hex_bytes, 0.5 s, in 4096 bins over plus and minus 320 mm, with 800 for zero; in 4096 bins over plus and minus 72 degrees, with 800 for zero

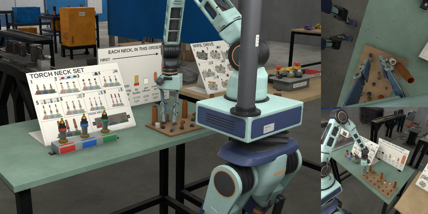R 38 513 1640, 0 100 0, -96 0 27, 29. Base. Camera 586, 0 28 96, 100 0 0

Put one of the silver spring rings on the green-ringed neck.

7C87CA8697FE80480BC99800800800
